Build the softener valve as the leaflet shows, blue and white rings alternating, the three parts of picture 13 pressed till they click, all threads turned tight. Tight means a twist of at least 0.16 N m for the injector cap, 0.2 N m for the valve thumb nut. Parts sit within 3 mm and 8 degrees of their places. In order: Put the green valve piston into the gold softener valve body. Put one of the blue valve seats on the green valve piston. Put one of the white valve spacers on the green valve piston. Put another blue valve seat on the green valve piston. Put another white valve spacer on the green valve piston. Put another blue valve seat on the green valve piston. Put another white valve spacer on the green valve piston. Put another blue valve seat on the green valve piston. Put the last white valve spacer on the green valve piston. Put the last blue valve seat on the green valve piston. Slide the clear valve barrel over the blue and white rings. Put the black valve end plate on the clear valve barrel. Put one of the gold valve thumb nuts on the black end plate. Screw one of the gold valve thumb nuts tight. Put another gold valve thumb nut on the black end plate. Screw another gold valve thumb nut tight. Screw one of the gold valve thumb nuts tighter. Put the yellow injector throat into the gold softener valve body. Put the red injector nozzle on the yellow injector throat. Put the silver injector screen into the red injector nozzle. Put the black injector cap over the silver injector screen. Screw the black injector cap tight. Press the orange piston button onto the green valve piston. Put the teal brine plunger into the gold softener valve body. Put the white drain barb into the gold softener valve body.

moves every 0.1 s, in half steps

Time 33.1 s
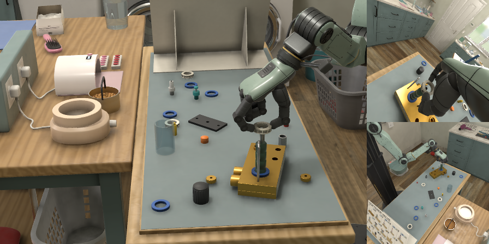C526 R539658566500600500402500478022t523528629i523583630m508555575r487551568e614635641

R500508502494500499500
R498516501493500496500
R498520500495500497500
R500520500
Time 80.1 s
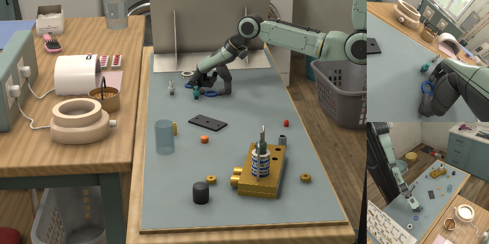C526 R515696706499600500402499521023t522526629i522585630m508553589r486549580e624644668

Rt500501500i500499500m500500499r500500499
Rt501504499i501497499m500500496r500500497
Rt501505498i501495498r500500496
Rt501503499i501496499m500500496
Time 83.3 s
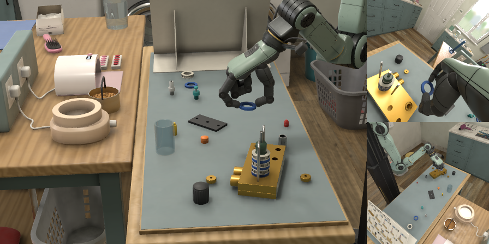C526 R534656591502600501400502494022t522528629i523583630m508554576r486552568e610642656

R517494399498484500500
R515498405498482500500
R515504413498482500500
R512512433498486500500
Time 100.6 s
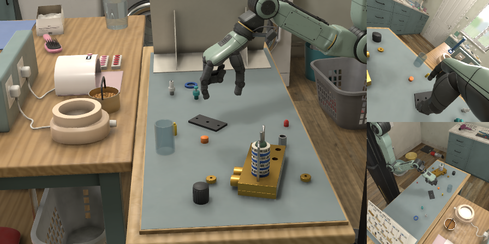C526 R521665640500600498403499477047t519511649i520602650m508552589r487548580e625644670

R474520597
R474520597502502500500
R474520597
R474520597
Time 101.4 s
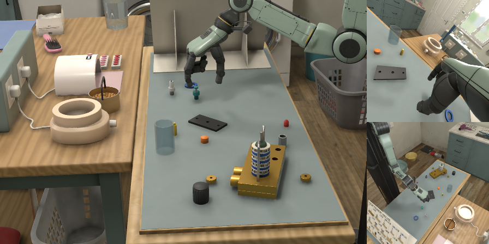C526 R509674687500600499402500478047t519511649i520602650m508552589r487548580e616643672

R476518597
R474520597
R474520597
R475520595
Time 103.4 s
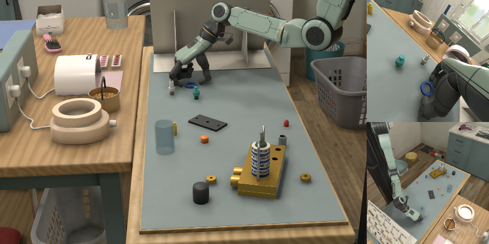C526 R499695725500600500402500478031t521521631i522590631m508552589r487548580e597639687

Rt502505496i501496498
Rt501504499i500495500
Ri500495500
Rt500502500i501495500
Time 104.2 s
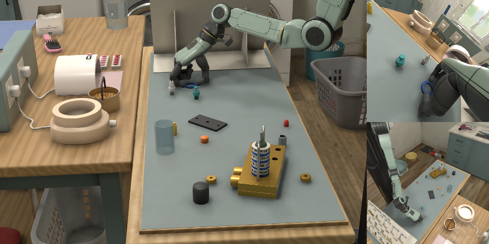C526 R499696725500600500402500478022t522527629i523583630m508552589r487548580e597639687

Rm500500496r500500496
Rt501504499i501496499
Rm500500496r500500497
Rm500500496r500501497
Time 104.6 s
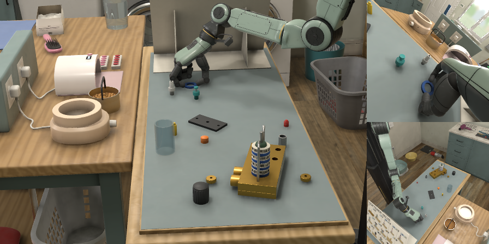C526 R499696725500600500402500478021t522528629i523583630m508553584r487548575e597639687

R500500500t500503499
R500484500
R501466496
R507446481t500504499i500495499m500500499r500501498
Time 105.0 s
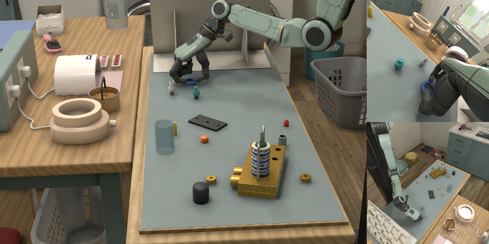C526 R499691724500600500402500478021t522528629i523583630m508552582r487549573e598639687

R512436462t500505498i500494498m500501498r500501497
R518440434t501506498m500501497r500501497
R526450414498502500500i501493498m500500497r500501497
R528462402499502498500m500500497
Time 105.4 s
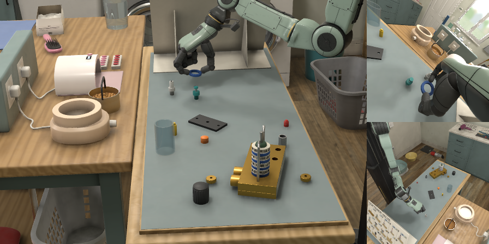C526 R504678709500600500402500479021t523528629i523583630m508553578r486551569e604642680

R527472398
R526478395
R526478395
R526478395t500506498m500501499r500501499
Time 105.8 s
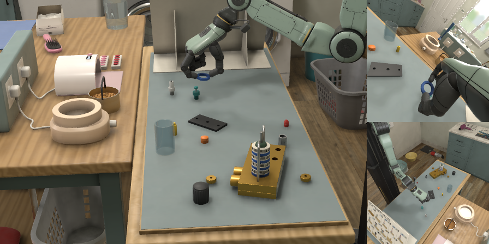C526 R509673686500600501402501480021t523528629i523583630m508553577r486551569e614643672

R526480395
R524482395
R524480395499498498500
R524480397
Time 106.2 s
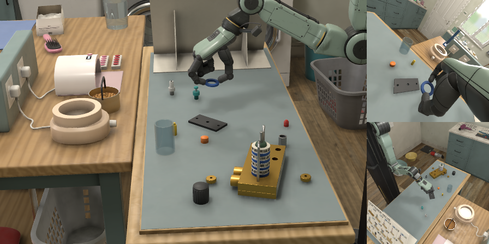C526 R515668662501600501402501479022t523528629i523583630m508554576r486552568e622644670

R524482397498498500500
R524482397
R524480397
R524482395
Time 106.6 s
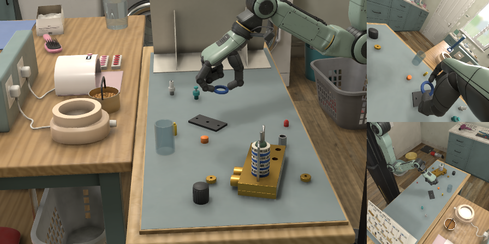C526 R520664639501600501402501479022t523528629i523583630m508554576r486552568e623644670

R524482395
R524482395499498498500
R524482397
R524482397499500498500
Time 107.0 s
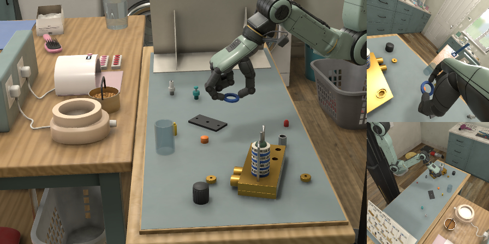C526 R526660615502600502402502478022t523528629i523583630m508554576r486552568e618644667

R526482395
R526484395
R525484397
R525486397
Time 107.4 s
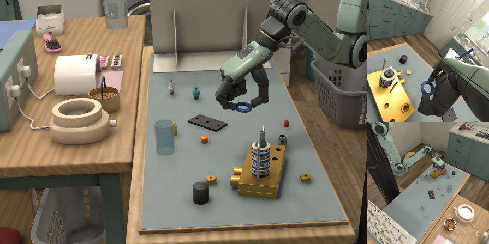C526 R531657592502600501402502479022t523528629i523583630m508554576r486552568e610642658

R527488398
R526492401
R524496411
R521510431
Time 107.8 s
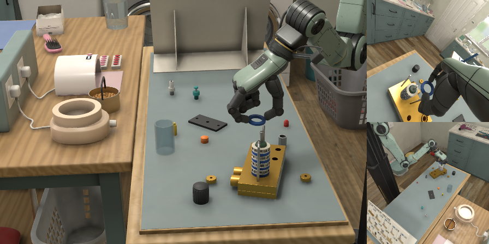C526 R537655571502600501402502479022t523528629i523583630m508554576r486552568e605639645

R513520454
R506514477499498498500
R501504494
Rt499507497
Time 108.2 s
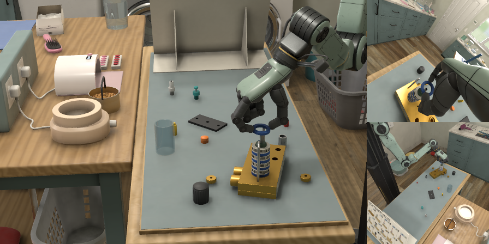C526 R538658566503600501403503478022t523528629i523583630m508554576r486552568e605638642

hold
R500502502
R500508502495500497500
R501516502489500493500
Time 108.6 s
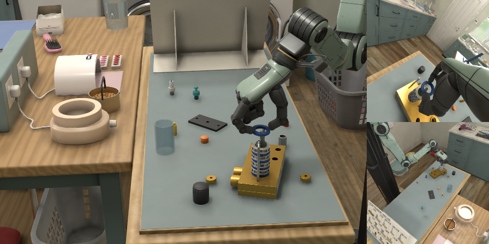C526 R539659566505600498403505478021t522528629i523583631m508554576r486552568e605639643

R501520504491500496500
R500520502
R500520500
R500522498
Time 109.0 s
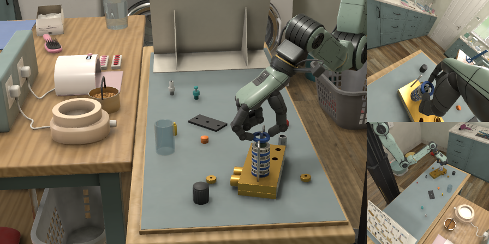C526 R539664566506600496403505477021t522528629i523583631m508554576r486552568e606640646

R500522500
R500520500
R500512502
hold
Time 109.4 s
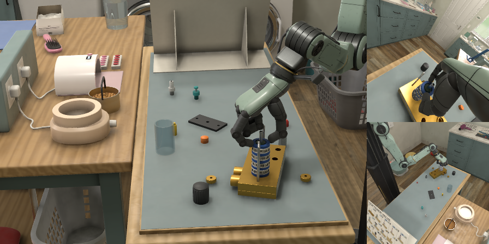C526 R539668566506600496403505478021t522528629i523583631m508554576r486552568e607640647

hold
hold
Rt500505498i501495498
R500502500t500502499i500498499
Rt500499500i500501500
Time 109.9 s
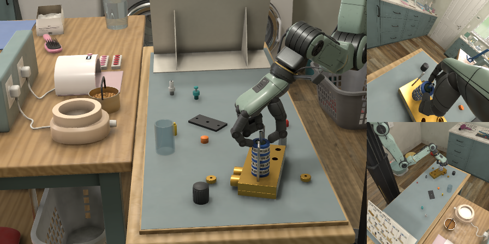C526 R539668566506600496403505478021t522528629i523583631m508554576r486552568e607640647

hold
Rt500498500i500501500
Rt500498500i500501500
Rt500496500i500503500
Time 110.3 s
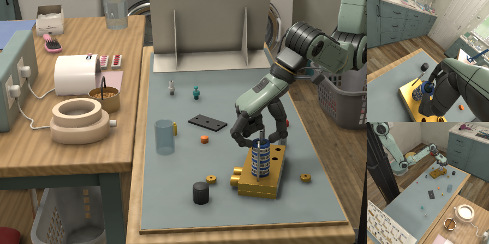C526 R539668566506600496403505478024t522526629i523585631m508554576r486552568e607640647

R500498500t500496500i499505500m500499502r500499502
R500484500t500498500m500499506r500498506
R500468500m500498509r500499506
R500458500m500499509r500499507
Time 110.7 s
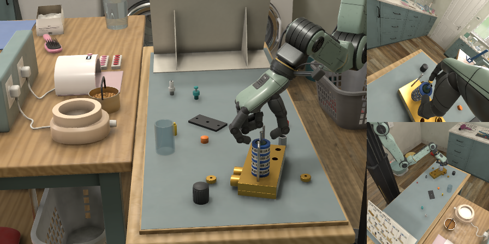C526 R539664566506600495403505477029t522523629i522589631m508553582r487550573e607640646

R500458500m500500507r500499506
R500474500r500498505
R500492500
hold
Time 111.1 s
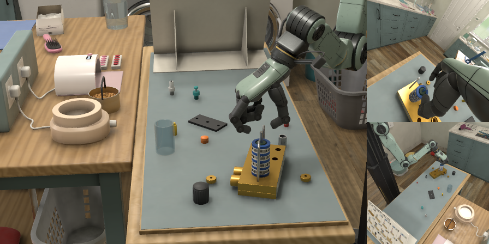C526 R539658566506600496403505478029t522523629i522589631m508553589r487548579e605639644

Rm500500501
hold
Rt501499504i500503506m499500505
Rt501490514i502515516m498505526
Rt501476519i504527518m498531550
Rt499469513i505529510m501560551
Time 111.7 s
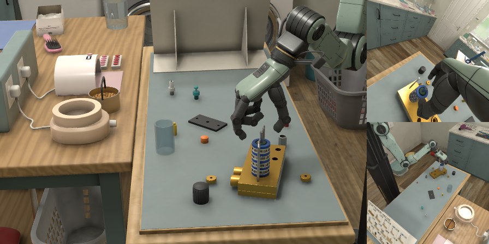C526 R539658566506600496403505478053t523511644i523608648m507559620r487548580e605639644

Rt499476504m502563530
Rt497488499i505505500m501540508
Ri504502500m501518500
hold
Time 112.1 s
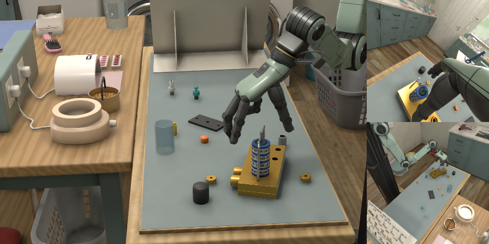C526 R539658566506600496403505478115t520488648i530625649m508623650r487548580e605639644

R497498503t499502501i501496501m500499500
R484496523500498500500t500505501i500492501m500493499
R467494543502496500500t500509501i500490500m500490499
R450496562501494502500t500511501i500491500m500490500
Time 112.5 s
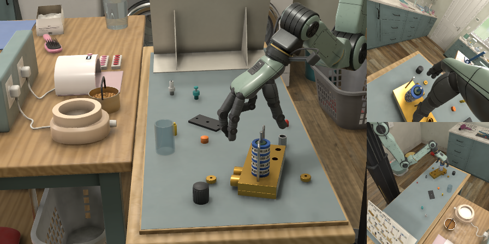C526 R535658571506600496403505476106t520492648i530616650m508618650r487548580e605640646

R440498570501494502500i500497499m500495500
R431504570501494502500t500506500i500496500m500495500
R424506566501494502500t500503498i500496500m500496500
R421510563501496502500t500497498i500498500m500499500
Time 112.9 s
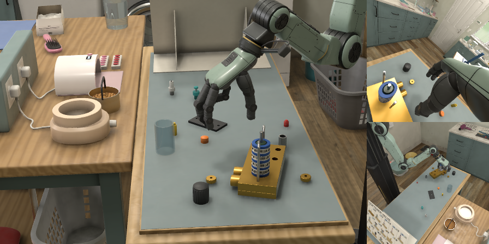C526 R520658587505600497404504471089t520502649i530610650m508610650r487548580e602640652

R420510558501498504500t500499500i500496500m500496500r500500499
R418510558503500505500t500501500i500499500m500499500r500500501
R418510558503502505500t500504500i500499500m500499500r500501500
R418510556t500507500i500498500m500498500r500500498
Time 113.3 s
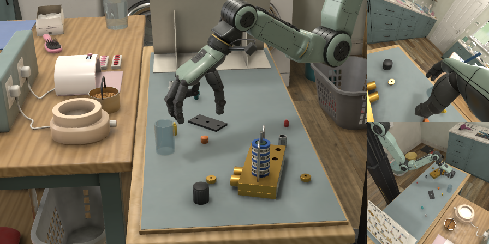C526 R501660600503600499405502470086t520503649i530608650m508608650r487548580e594639653

R420512556501502504500t500501500i501501500m500501500r500499500
R425512554501500504500m500501500r500500501
R434514550i500502500r500500501
R449518539501500504500
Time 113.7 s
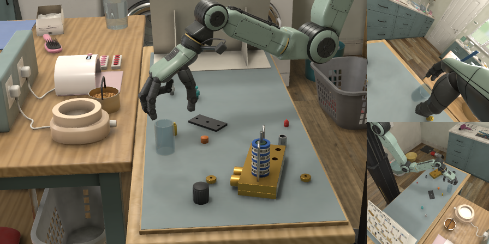C526 R484663612501600499405501470085t520504649i531608650m508609650r487548580e586636655

R467524527
R485516513501500502500
hold
hold
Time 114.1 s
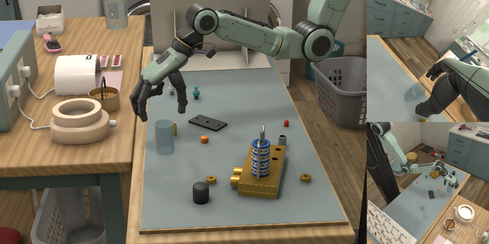C526 R480667616500600500405500470085t520504649i530609650m508609650r487548580e584636657

hold
R500506492t500501500i500498500m500498500
R501514486t500504500i500495500m500495500
R501522486i500495500m500495500
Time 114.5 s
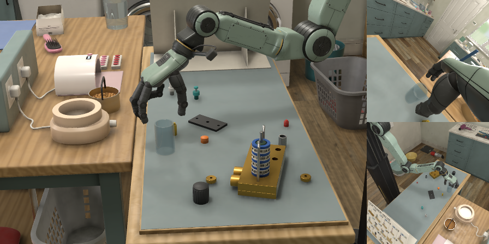C526 R480668614500600500405500470082t520505649i530606650m508607650r487548580e585636656

R502528490t500504500i500495500m500495500
R501526494t500504500i500495500m500495500
R501524496t500504500i500495500m500495500
R500516498t500504500i500495500m500495500
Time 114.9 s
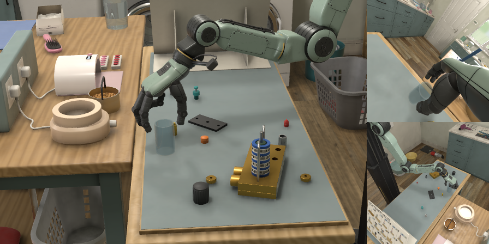C526 R480674613500600500405500470070t520510649i530600650m508600650r487548580e586636656

R500512500t500504500i500495500m500495500
R500506500t500504500i500495500m500495500
Rt500504500i500495500m500495500
Rt500504500i500495500m500495500
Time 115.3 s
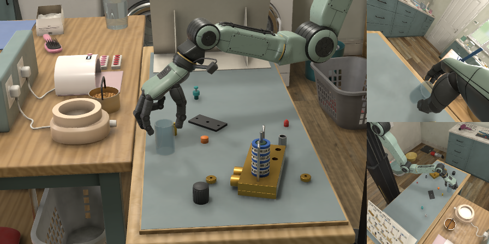C526 R480676612500600500405500470061t520515649i530594650m508594650r487548580e586636656

Rt500504500i500495500m500495500
Rt500504500i500495500m500495500
Rt500504500i500495500m500495500
Rt500505500i500495500m500495500
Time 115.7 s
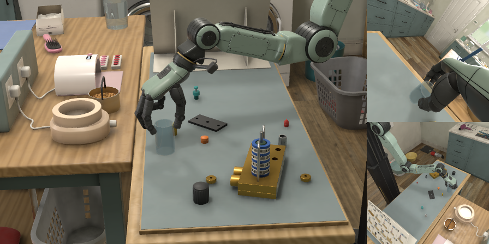C526 R480675612500600500405500470049t520519649i530587650m508587650r487548580e586636656

Rt499500500i500495500m500495500
Rt500502500i500499500m500499500
Rt500507499i500499499m500499499r500500499
R502498500t501512498i500498499m500498498r500500496
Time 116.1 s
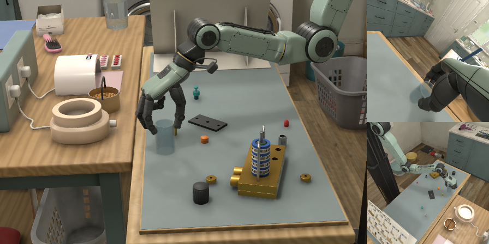C526 R480675612500600500405500470047t520519649i531585650m508585650r487548580e586636656

R505480495t501512498i500496499m500496498
R513462489i499494500m500494499r500500496
R531454473500498500500i499494499r500500497
R552452457r500500497
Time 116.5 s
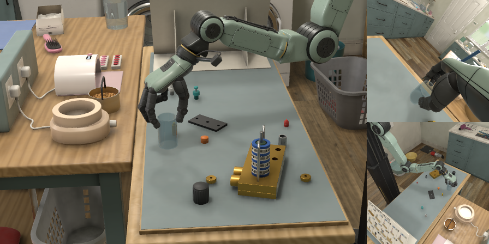C526 R484669609499600500405499470045t520522648i531586650m508586650r487548574e587637655

R562450447r500501497
R568450443
R570448443r500501497
R568446443
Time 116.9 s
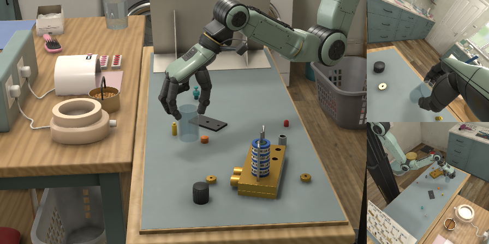C526 R496659599499600500405499469045t520521648i531585650m508586650r487549571e592638652

R567444445r500501497
R569444445
R572446444500502498500
R572448444500504498500r500502499
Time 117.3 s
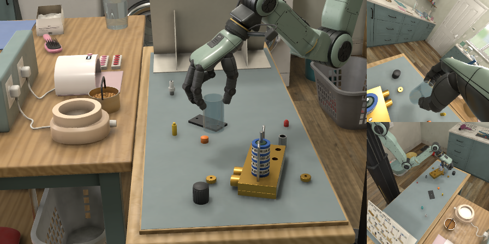C526 R512647587499600500405499470045t520521648i531585650m508586650r487550568e595637645

R574450442
R574456442
R572468444
R567480446500498498500
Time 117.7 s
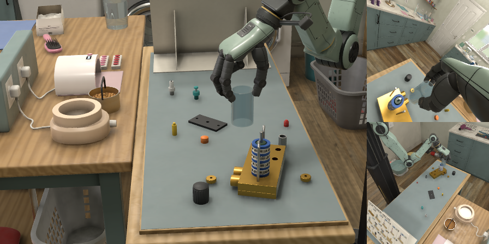C526 R530636572499600500404499471045t520521648i531585650m508586650r486552567e597635637

R552500457
R536514472500498498500
R518512486498498500500
R505504497498498500500
